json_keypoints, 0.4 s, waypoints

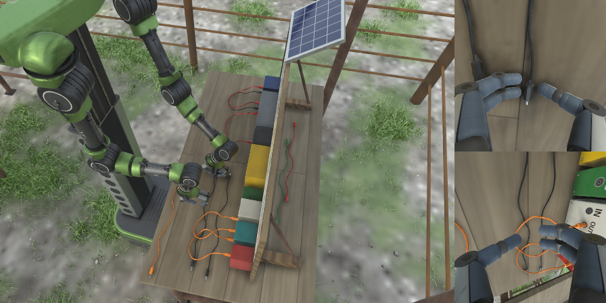R 428 -190 945, 36 3 -93, 91 19 36, 24, tips 0 -21 129, 12 20 131, -12 20 130. L 427 30 839, 3 1 -100, -99 -13 -3, 23, tips 0 20 128, 12 -20 131, -12 -20 131. Base. Camera 715 -731 2248, -16 53 -83, 96 29 0
{"right": {"points": [384.5, -193.9, 1056.8, 407.4, -194.3, 937.0, 447.9, -185.7, 952.9], "thumb": [0.0, -21.2, 129.4], "index": [11.5, 20.3, 130.7], "middle": [-11.5, 20.4, 130.5]}, "left": {"points": [423.4, 29.2, 959.3, 406.2, 27.3, 838.6, 448.4, 33.0, 840.1], "thumb": [0.0, 19.5, 127.5], "index": [11.5, -20.3, 130.7], "middle": [-11.5, -20.2, 130.6]}, "base": [0.0, 0.0, 0.000]}

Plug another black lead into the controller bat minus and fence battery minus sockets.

{"right": {"points": [384.3, -194.1, 1056.7, 407.7, -194.0, 936.9, 448.2, -185.5, 953.1], "thumb": [0.0, -21.7, 129.3], "index": [11.5, 20.9, 130.2], "middle": [-11.5, 20.4, 130.2]}, "left": {"points": [423.8, 29.6, 954.7, 410.1, 28.4, 834.1, 446.8, 33.3, 835.5], "thumb": [0.0, 17.9, 129.6], "index": [11.5, -15.3, 130.7], "middle": [-11.5, -15.2, 130.6]}, "base": [0.1, 0.5, 0.000]}
